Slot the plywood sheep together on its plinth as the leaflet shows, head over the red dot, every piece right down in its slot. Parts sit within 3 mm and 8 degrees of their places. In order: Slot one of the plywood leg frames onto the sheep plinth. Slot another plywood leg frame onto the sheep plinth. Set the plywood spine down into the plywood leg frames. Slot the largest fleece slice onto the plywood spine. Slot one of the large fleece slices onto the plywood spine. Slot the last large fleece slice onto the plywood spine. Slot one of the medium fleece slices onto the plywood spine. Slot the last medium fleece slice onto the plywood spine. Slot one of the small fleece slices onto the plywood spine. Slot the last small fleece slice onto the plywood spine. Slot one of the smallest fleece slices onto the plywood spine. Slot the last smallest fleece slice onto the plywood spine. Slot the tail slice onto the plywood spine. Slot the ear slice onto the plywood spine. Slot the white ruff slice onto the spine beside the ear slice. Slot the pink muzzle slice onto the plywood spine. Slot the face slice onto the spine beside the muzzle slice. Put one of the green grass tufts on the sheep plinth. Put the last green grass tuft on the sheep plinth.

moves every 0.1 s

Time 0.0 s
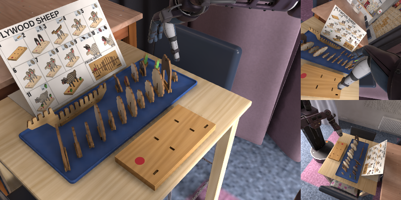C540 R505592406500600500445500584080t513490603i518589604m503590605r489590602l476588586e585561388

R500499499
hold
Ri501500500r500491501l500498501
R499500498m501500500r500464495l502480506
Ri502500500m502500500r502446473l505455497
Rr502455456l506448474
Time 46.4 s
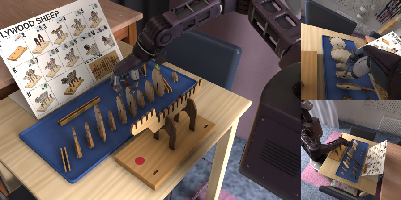C540 R480639423500600490401499489017t513524604i520554605m505555605r492534555l482533550e563579455

R476503489503492500500
R464506483505488501500
R459507481506486501500
R463505482505487501500
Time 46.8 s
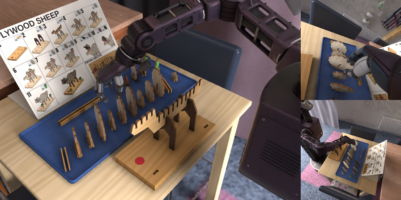C540 R467642418501600496404500473017t513524604i520554605m505555605r492534555l482533550e550584449

R471504486504490501500
R485502493503494501500
R494500497
hold
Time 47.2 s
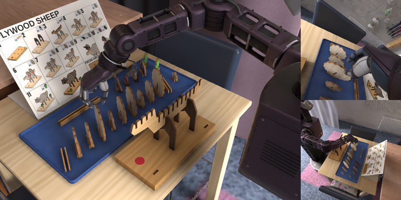C540 R459643415501600500407501464017t513524604i520554605m505555605r492534555l482533550e542588444

hold
hold
R501508499e500501500
R502517498499500501500e500505501
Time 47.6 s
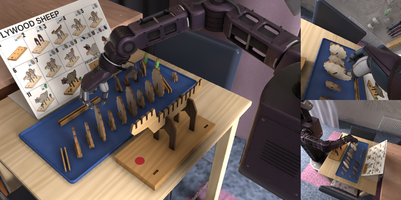C540 R459645415500600500407500464017t513524604i520554605m505555605r492534555l482533550e542588444

R501520498
R500517499
R500510499
hold
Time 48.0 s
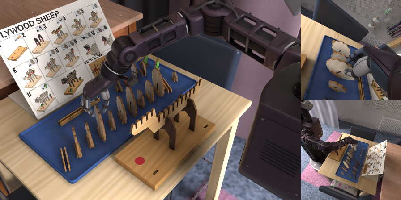C540 R459651414500600499407499464017t513524604i520554605m505555605r492534555l482533550e542591445

hold
hold
Rt499504500i499498500m499498500
Rt500506499i499495498m499495498
Rt500507499
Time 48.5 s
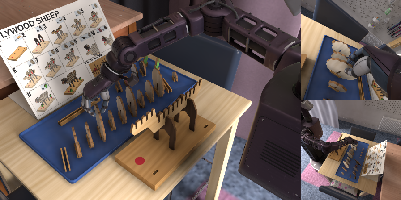C540 R459651415499600499407499464009t513529604i519550604m504551604r492534555l482533550e542591445

Rt501507499i499495499m499495498
Rt501506499i499496499m499496498
Rt501506499i499496499m500496498
Rt501507498i499495498m500496497
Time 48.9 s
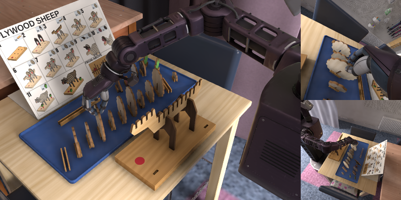C540 R459651415499600499407499464003t513532604i518548603m504548602r492534555l482533550e542591445

Rt500508498m500496498
Rt500509497m500496498
hold
Rt501509497
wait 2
R500489499
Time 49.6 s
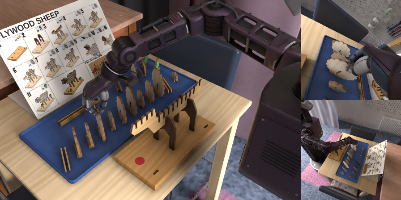C540 R459651415500600499407499464002t513533604i518548603m503548602r492534555l482533550e542591445

R501478499
R507466498501499500500
R514460498501497499500
R526461497500493499500
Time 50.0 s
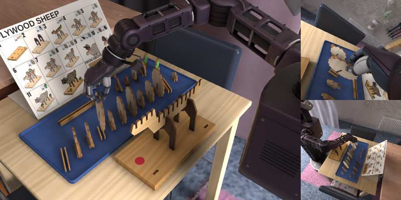C540 R463637414500600500408500461002t513533604i517548603m503547602r492534555l482533550e545585446

R536466496500490499500e527481513
R541469496501488499500
R542470495501488498500
R543471495500488498500
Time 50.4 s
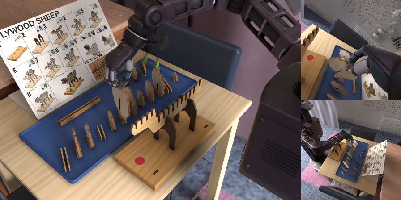C540 R480624413501600501415501447002t513533604i517548603m503547602r492534555l482533550e558578452

R543471495500488498500
R543471495501488498500
R543470495501488498500e530490506
R543470495500488498500e530490504
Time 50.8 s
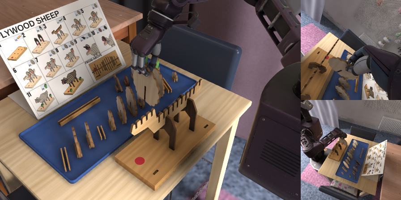C540 R498611412502600503426503433002t513533604i517548603m503547602r492534555l482533550e571574455

R543472495500488498500e529493504
R542483495501488498500e527500505
R538495496501489498500e525504505
R525509497500492498500e517508505
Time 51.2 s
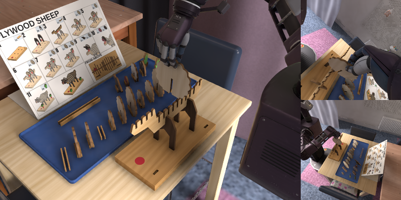C540 R515606410503600504437505422002t513533604i517548603m503547602r492534555l482533550e583573457

R512517498e509509504
R503514498
hold
hold
hold
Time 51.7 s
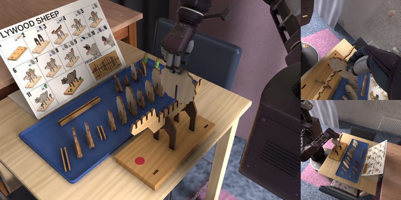C540 R516610410504600504438505421002t513533604i517548603m503547602r492534555l482533550e585576458

R500500499500499499500
R500501500500498498500
R499505500
R499510499
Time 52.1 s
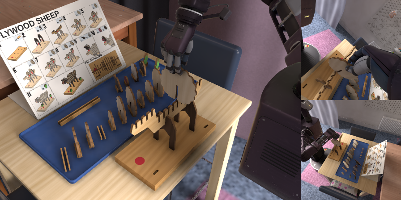C540 R516611410506600504440506420002t513533604i517548603m503547602r492534555l482533550e584576458

R500516499
R500521499
R500524499
R500524499
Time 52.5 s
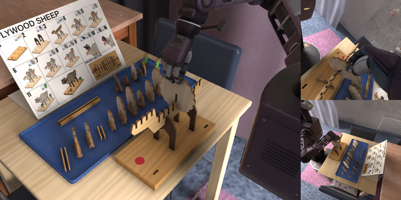C540 R516620410506600504440506420002t513533604i517548603m503547602r492534555l482533550e584580460

R500523499e501507502
R500522498
R500518498
R500514499
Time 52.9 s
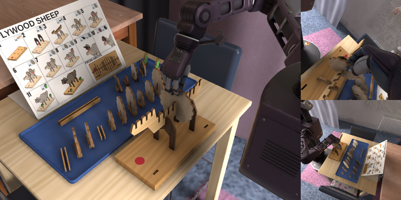C540 R516629410506600504440507420002t513533604i517548603m503547602r492534555l482533550e584583460

R500508499
hold
hold
hold
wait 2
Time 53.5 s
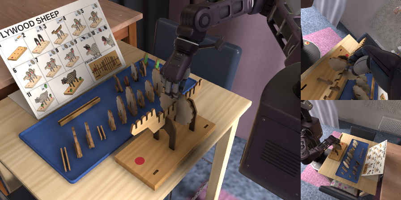C540 R516631410506600504440506420002t513533604i517548603m503547602r492534555l482533550e584585461

R499500500
hold
R500501499
hold
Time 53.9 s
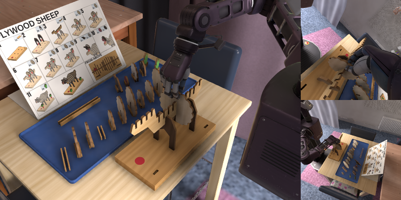C540 R516631410506600504440506420002t513533604i517548603m503547602r492534555l482533550e584585461

hold
Rt501507498i500497499m500498499
Rt500502500i500499500m500499500
Rt500499500i500501500m500501500
R499500499t500497500i500503500m500503500
R499498499i500503500m500503500
R500494499
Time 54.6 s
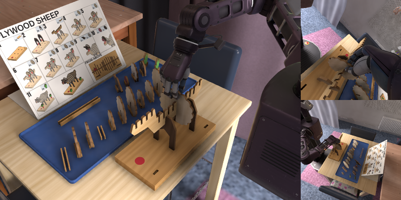C540 R516630410506600504440506420008t513530604i518551604m503550602r492534555l482533550e584584461

R500486499t500495500m500501501
R497481500t500495500i501501501m501502502
R487487509500506501500t500495500i502502501m501503502
R475500519500512501500i502502501m501503502
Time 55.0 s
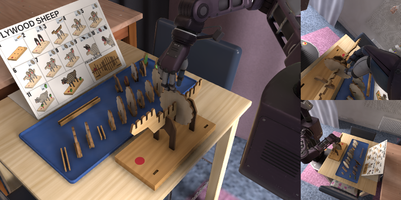C540 R513625413505600503435506424014t513525604i519552604m504552604r492534555l482533550e583583460

R467514526499516502500i501502501e490505500
R464523529499517502500m501501501e488508500
R462527531500518503500e486511500
R463527530500518503500e482512499
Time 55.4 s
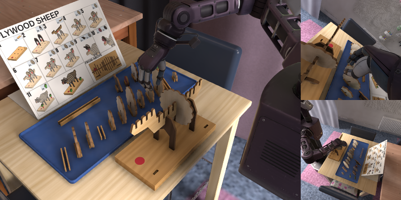C540 R498635425503600501419503442017t513525604i520554605m505554605r492534555l482533550e578586460

R464526530500518503500
R466526528500517502500
R471522523501514502500
R478516517501510502500
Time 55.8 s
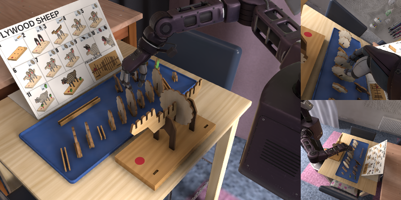C540 R485644436501600500408501461017t513525604i519554605m505554605r492534555l482533550e570591459

R488508509501506502500
hold
hold
hold
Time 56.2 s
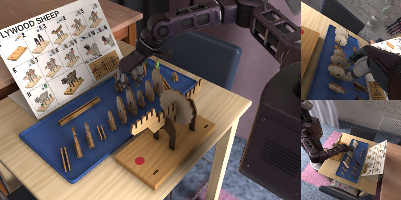C540 R483646438500600500407500464017t513525604i519554605m505554605r492534555l482533550e568592459

hold
R500507499
R500515499
R500518499e499505500
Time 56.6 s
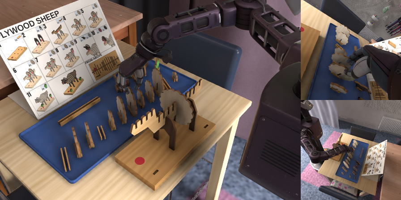C540 R483651438500600500407500464017t513525604i519554605m505554605r492534555l482533550e568594459

R501516499
R501509499
hold
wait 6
Rt499504500i499496499m499495498
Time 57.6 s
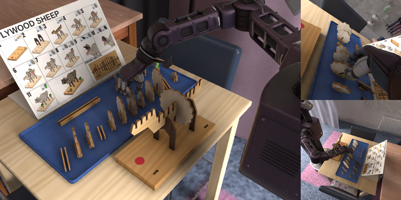C540 R483653438500600500407500464017t513525604i519554605m505554605r492534555l482533550e568595459

Rt499505500i499495499
Rt500505500
Rt501506499i499495498m499496498
Rt501507499i499495499m499496498
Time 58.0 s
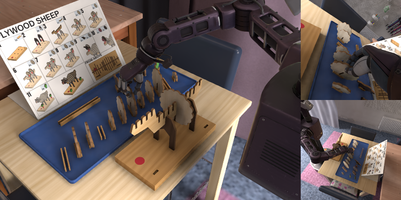C540 R483653438500600500407500464006t512530604i518549604m504549603r492534555l482533550e568595459

Rt501507499i499495499m499496498
Rt501507498i500495498m500496497
Rt501509497m500496498
Rt501510496i500496498
hold
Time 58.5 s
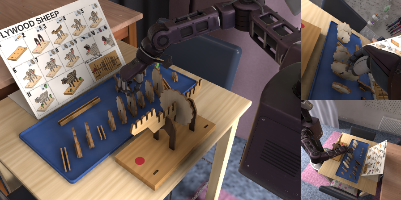C540 R483653438500600500407500464002t513532604i518547603m503547602r492534555l482533550e568595459

hold
R500488499t501509497
R500475498
R501461498
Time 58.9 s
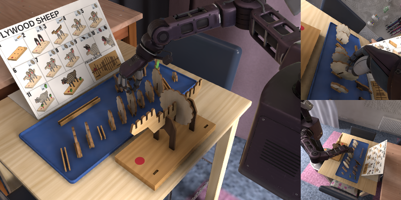C540 R483648438500600500407500464002t513532604i518547603m503547602r492534555l482533550e568593459

R502452497
R506447493500497499500e505474497
R511449486500494499500
R518455478501491499500
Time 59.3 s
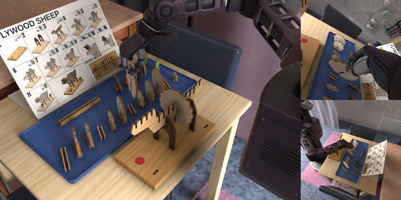C540 R485628436500600500408500460002t513532604i518547603m503547602r492534555l482533550e571583458

R526463471501487499500
R530468467501485498500
R532471464501484498500e513485498
R533472463501484498500e512484497
